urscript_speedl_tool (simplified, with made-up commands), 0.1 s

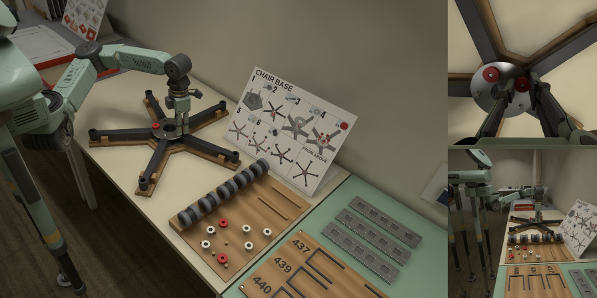R -119 748 969, 0 100 0, 45 0 -89, 26. Base. Camera 828, 4 66 75, 100 -6 0

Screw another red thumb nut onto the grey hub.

speedl(in_tool([-0.008, -0.001, 0.000, 0.00, -0.01, 2.09]), a=5)
rq_move(220)
set_base([0.000, 0.000, 0.00])
